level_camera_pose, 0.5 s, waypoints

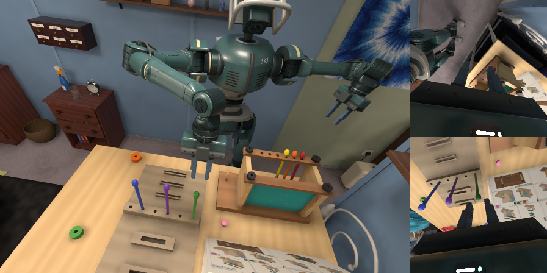R 26 439 307, -3 96 -27, 99 0 -11, 27. L 561 425 605, -20 98 -4, 22 1 -97, 39. Base. Camera 719, 6 69 72, 100 -9 0
R506610327497596473599500489027 L640606401480598496522501403039 B500500500

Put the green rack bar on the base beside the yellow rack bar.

R505610326497596474599500486027
